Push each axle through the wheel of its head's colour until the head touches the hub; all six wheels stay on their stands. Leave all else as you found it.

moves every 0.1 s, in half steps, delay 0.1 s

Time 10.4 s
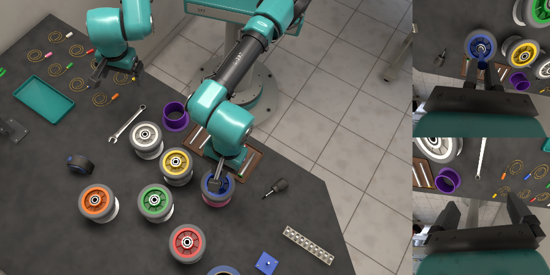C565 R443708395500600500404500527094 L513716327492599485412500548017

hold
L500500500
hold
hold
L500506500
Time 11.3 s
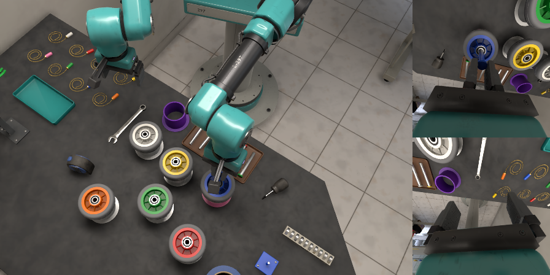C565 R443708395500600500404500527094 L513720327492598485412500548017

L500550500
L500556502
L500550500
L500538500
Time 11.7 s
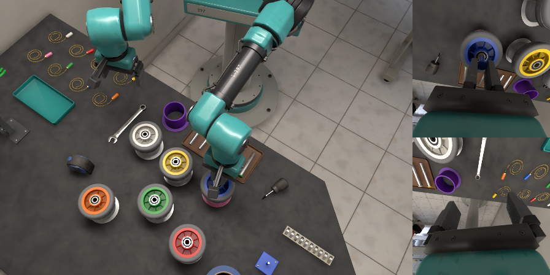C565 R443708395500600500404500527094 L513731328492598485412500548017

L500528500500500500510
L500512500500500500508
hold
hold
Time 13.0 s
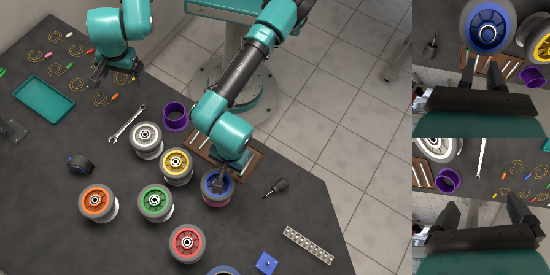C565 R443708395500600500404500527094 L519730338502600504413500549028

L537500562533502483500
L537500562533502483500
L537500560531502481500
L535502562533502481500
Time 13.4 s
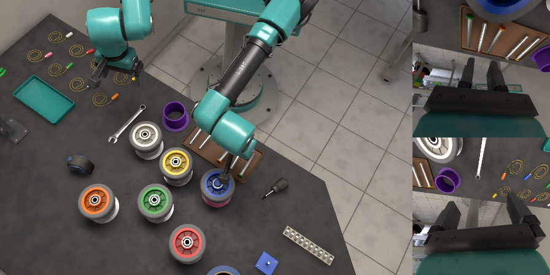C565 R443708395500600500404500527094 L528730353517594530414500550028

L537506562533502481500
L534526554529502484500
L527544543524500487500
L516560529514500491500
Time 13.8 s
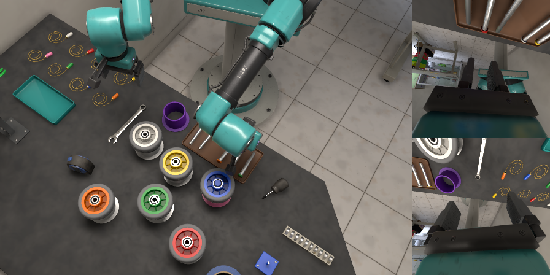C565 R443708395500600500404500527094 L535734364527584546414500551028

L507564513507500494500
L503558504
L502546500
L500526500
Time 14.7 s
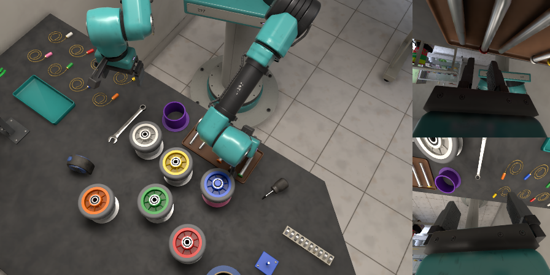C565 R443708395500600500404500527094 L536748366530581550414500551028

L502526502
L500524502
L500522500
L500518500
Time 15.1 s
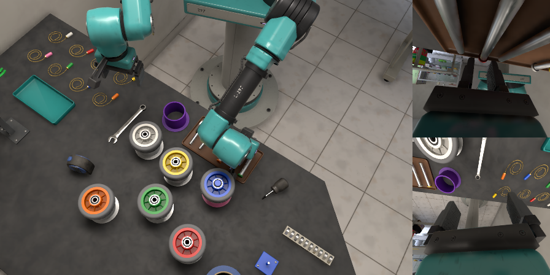C565 R443708395500600500404500527094 L537754367530581551414500551028

L500510500
hold
L500502500500500500497
hold
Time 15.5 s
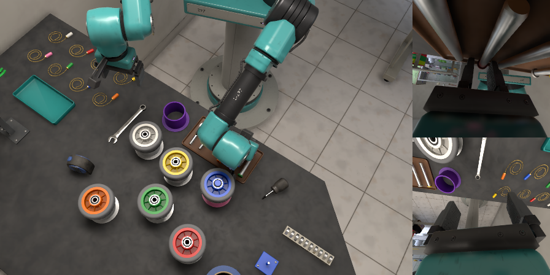C565 R443708395500600500404500527094 L537756367530581551414500551028

L500502500500500500496
hold
L502502500500500500497
hold
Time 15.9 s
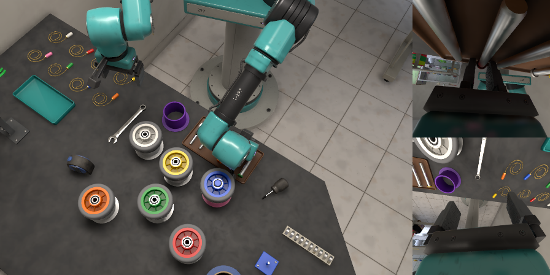C565 R443708395500600500404500527094 L536756367530581551414500551024

L502502500500500500497
hold
L500502500500500500497
hold
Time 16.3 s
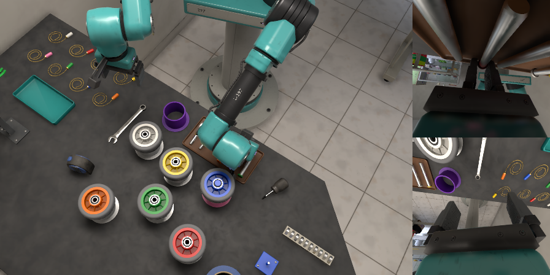C565 R443708395500600500404500527094 L537756367530581551414500551018

hold
L500502500500500500496
L500502500500500500509
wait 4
L500484498496500503500
L496466493491500506500
L491456486482500510500
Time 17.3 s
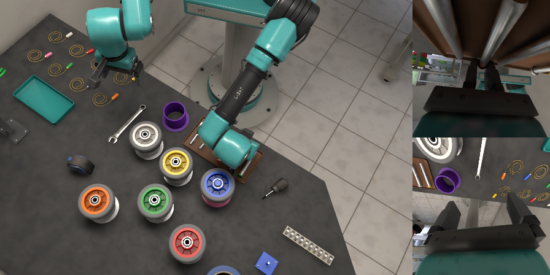C565 R443708395500600500404500527094 L537753366529582549414500551018

L488458482476500513500
L487458478475500515500
L487460478473500516500
L487458478473500516500
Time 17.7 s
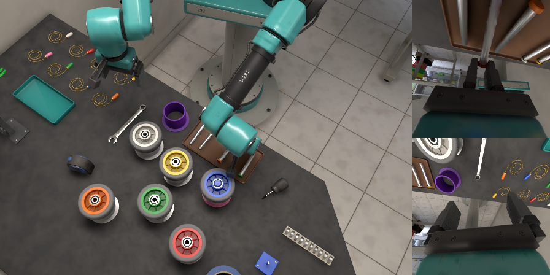C565 R443708395500600500404500527094 L534744362520592534414500551018

L487458478473500516500
L487460478473498516500
L488460480471498516500
L488464482471494516500
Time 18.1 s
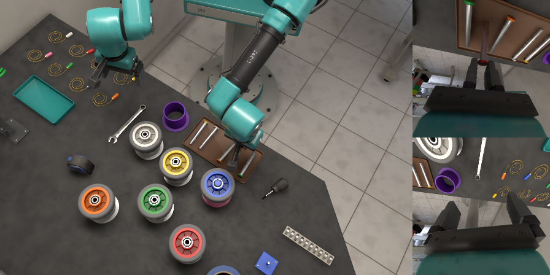C565 R443708395500600500404500527094 L531736357508599514414500551017

L491468486469492519500
L494470489469490517500
L494470491467488517500
L492472489466486515500
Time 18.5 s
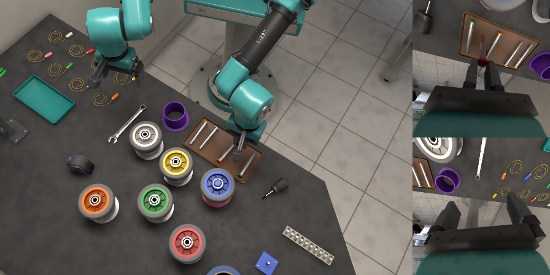C565 R443708395500600500404500527094 L529729355496599491411500545018

L494472489468486515500
L494474489466488513500
L496474489466488513500
L494476491472490512500
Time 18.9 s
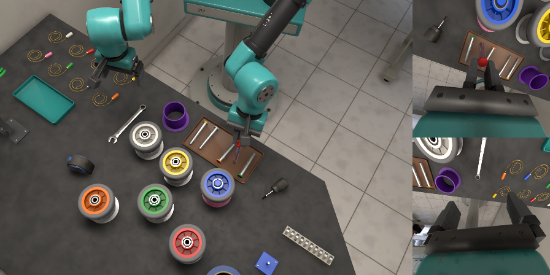C565 R443708395500600500404500527094 L528723352488593465407501535017

L496480491475492509500
L496480491475492507500
L494480493475492507500
L494480493475492509500
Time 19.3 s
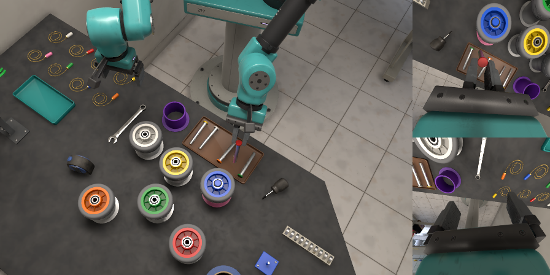C565 R443708395500600500404500527094 L526718350485584447404501529017

L496482491475490507500
L495480485473490508500
L489478476467488509500
L479484459465486507500
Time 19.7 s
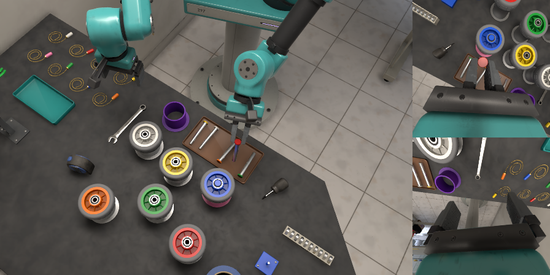C565 R443708395500600500404500527094 L525714348485570430402500521017

L470492443466486505500
L465498432466484505500
L463500428466484503500
L460500425464484501500
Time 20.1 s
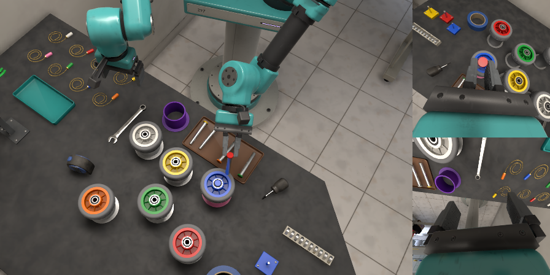C565 R443708395500600500404500527094 L518712335492550414400500510018

L462498426464482501500
L460500425465482501500
L460500425465484499500
L462498426465484497500
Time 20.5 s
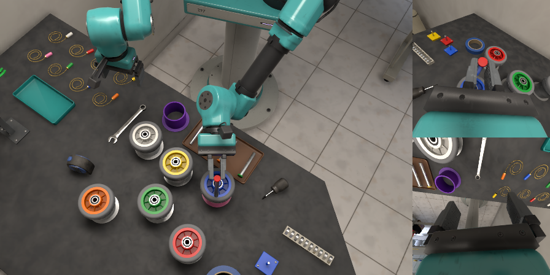C565 R443708395500600500404500527094 L508712316504523403400500496018

L465498432467484497500
L471500447473488497500
L480500463481492498500
L492498481489494498500
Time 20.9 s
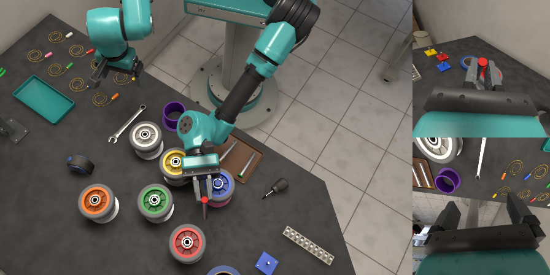C565 R443708395500600500404500527094 L502712305513505401401500487017

hold
hold
hold
L498500498506504501500
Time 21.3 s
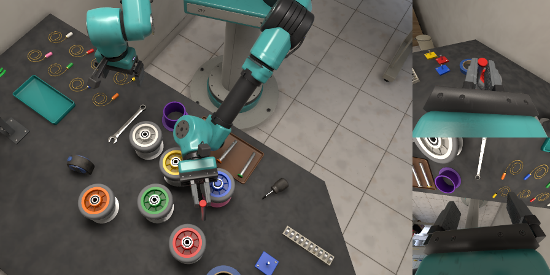C565 R443708395500600500404500527094 L502712304515501401401500485017

L496500499515508501500
L496498499523512501500
L493498497529514502500
L491498498533516503500
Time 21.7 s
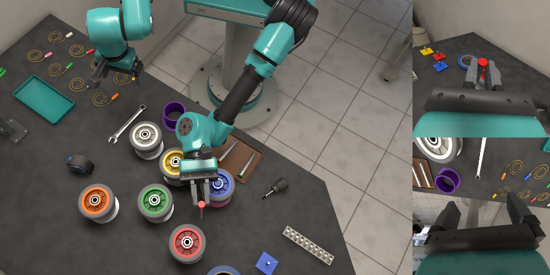C565 R443708395500600500404500527094 L501712303508514401400501492017

L491496498533516501500
L493496497533516499500
L493496497533516499500
L493498497533516499500
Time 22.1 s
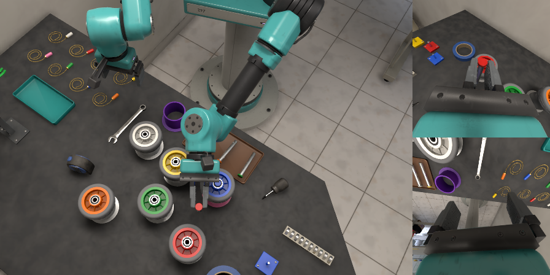C565 R443708395500600500404500527094 L499712303497538408400501504017

L493496497530514498500
L496494499524512497500
L496498501518510498500
L496500501510506498500
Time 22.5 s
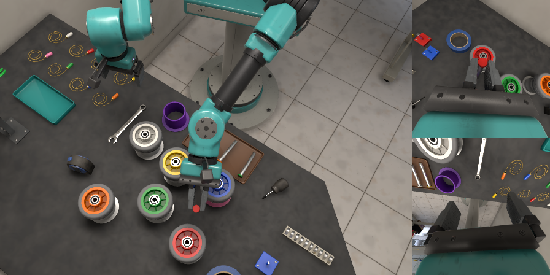C565 R443708395500600500404500527094 L498711302488556418401500515017

L496500501504502499500
hold
hold
L496502489494498501492
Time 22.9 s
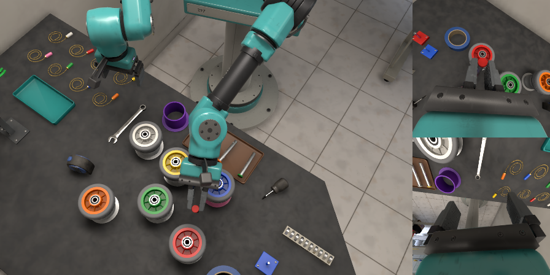C565 R443708395500600500404500527094 L497711302487559420401500516017

L488502474488500502500
L477502456480500502500
L473502446474500503500
L477514460478500502500
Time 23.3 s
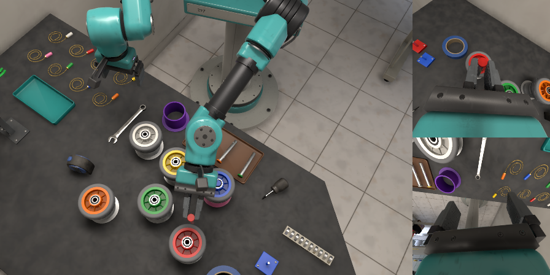C565 R443708395500600500404500527094 L494711295486550414401500516017

L489518476486500503500
L494514489492500502500
hold
hold
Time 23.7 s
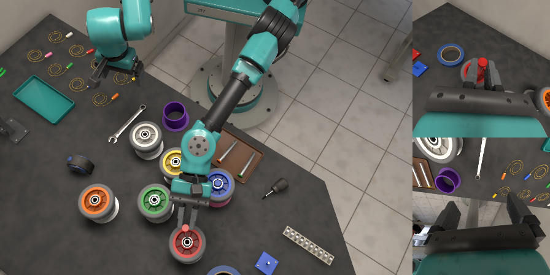C565 R443708395500600500404500527094 L491714291486541410401500516017

hold
L500498500496500501500
L500498500494500499500
L500500500492500500500
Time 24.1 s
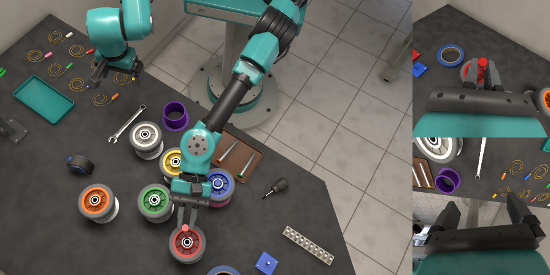C565 R443708395500600500404500527094 L491714291486540409401500516017

L498500502492500502500
L500500502494502501500
hold
L502500498500500500500
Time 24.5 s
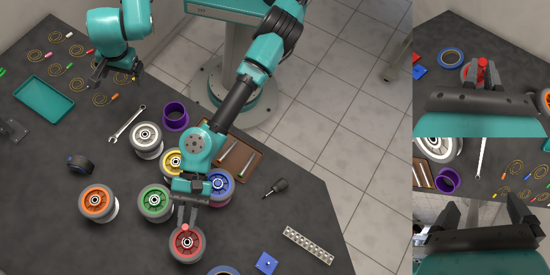C565 R443708395500600500404500527094 L491714291485535408401501516017

hold
hold
L500498500502500500500
L500498498504500499500
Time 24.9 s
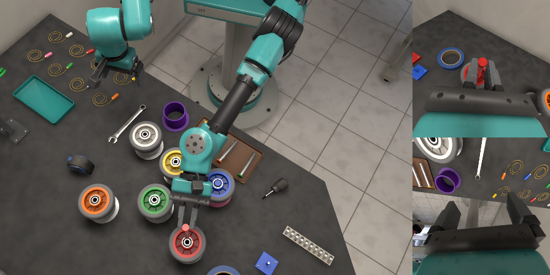C565 R443708395500600500404500527094 L492714291485536408401500516017

L498498498504500499500
L498500500
hold
hold
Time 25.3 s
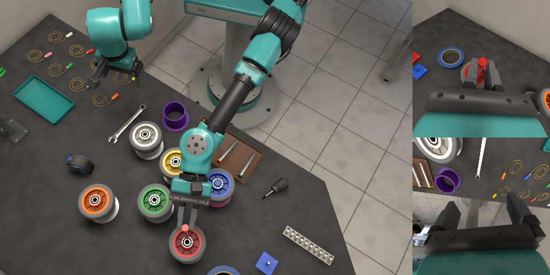C565 R443708395500600500404500527094 L491714291485538409401501516017

L500500500496500501500
L500502502492500500500
hold
L500500500498500500500
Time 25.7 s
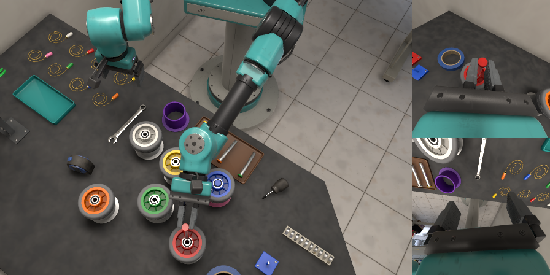C565 R443708395500600500404500527094 L491714291486535407401501516017

hold
hold
L502498498502500500500
L500498498506500501500
L498498498
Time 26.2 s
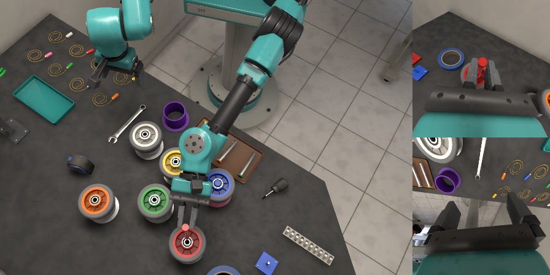C565 R443708395500600500404500527094 L492714291486535407401501516017

hold
L500500500
hold
hold
L501500496500504500500
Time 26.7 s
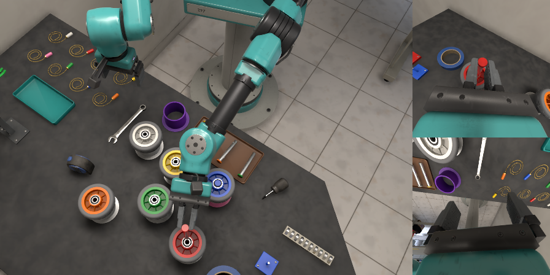C565 R443708395500600500404500527094 L491714291485537408401500516017

L503502493500508500500
L502504491502510500500
L502502489502510500500
L502502489502510502500
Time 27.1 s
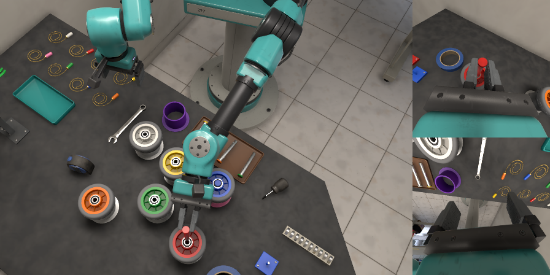C565 R443708395500600500404500527094 L492714289480538410402500522017

L504502491500508502500
L501502494500504500500
hold
hold
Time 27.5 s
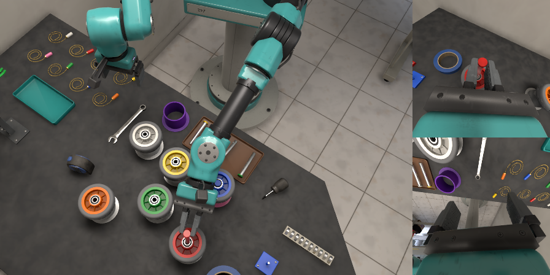C565 R443708395500600500404500527094 L492715287476538411403499526017

L502498500
hold
L502502500
L502504498
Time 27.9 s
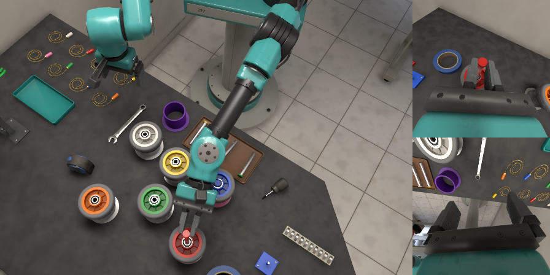C565 R443708395500600500404500527094 L492715287476538411403500526017

L502504498
hold
L500502500
hold
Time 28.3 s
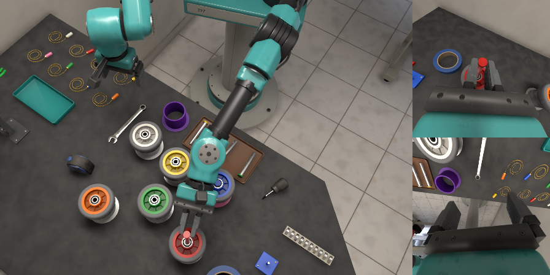C565 R443708395500600500404500527094 L492716287476538411403500526017

L500504500
L500504500
hold
hold
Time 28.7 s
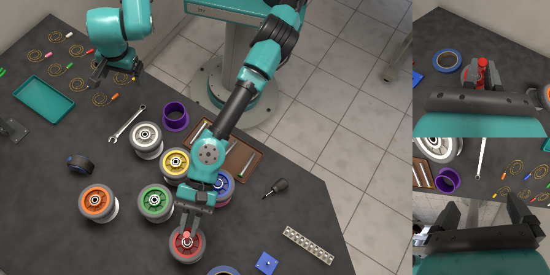C565 R443708395500600500404500527094 L492717287476538411403500526017

hold
L500500498498500500507
L497502496496500501500
L497502495496500501500
L499502496496500501500
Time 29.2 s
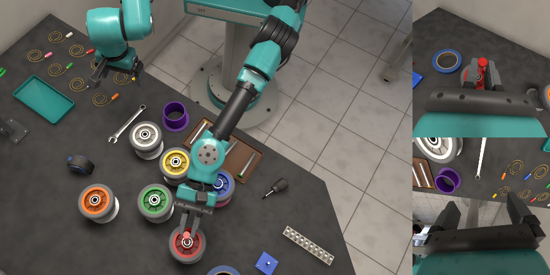C565 R443708395500600500404500527094 L492717287476537410403499526017

L499504496496500501507
L499506496496500501500
L498510498
L500512500
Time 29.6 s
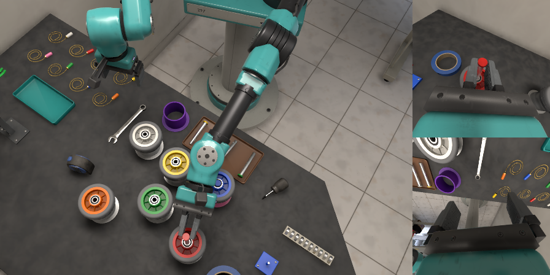C565 R443708395500600500404500527094 L492718286476535409403500526017

L500516500500498500500
L500518500
L500518500
L502516500502498500500
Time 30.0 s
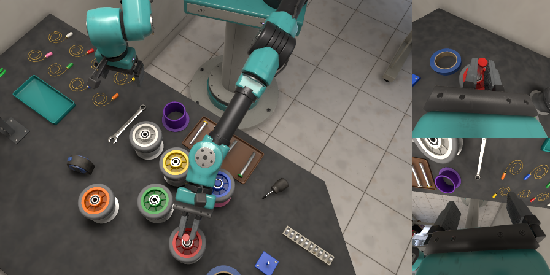C565 R443708395500600500404500527094 L492721286476534409403500525017

hold
hold
hold
L500500498500500500510
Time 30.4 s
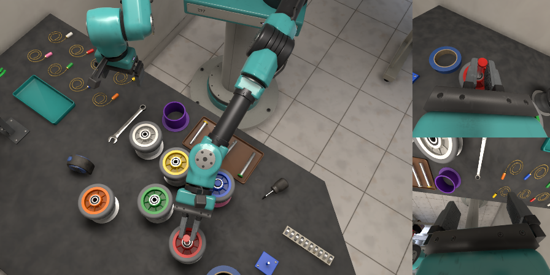C565 R443708395500600500404500527094 L492723286477535409403500524017

L500500498500500500508
hold
hold
hold
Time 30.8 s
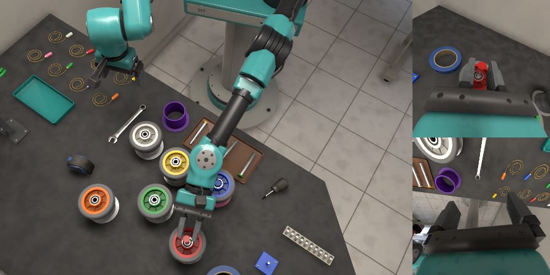C565 R443708395500600500404500527094 L492723286477535409403500524025

hold
hold
hold
hold
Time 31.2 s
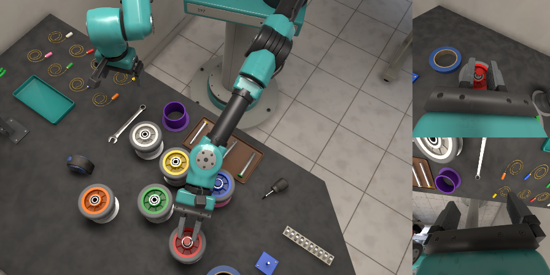C565 R443708395500600500404500527094 L492723286477535409403500524025

hold
hold
hold
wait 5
R518506496500504500460 L501478504
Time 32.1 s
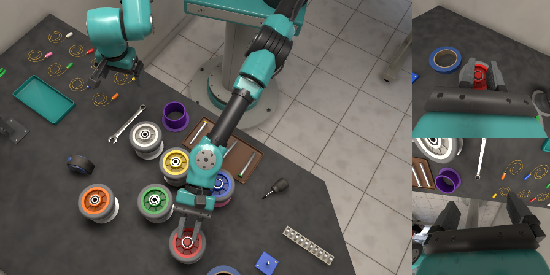C565 R443708395500600500404500527094 L492723286477535409403500524025

R539514490500506500460 L504458507502500500500
R558522486500510500460 L514446518510500498500
R570526483500512500460 L523450530519500494540
R580528483500514500460 L537448541525500493540
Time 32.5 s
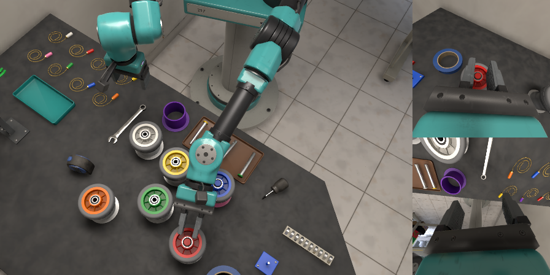C565 R451711393500600500405500531073 L493716288477538410403500524025

R584532481500514500460 L543458550531500494540
R590534479500516500500 L552464555535500493540
R591534477500516500500 L559482557537500490540
R591532477500516500500 L565494558537500490539
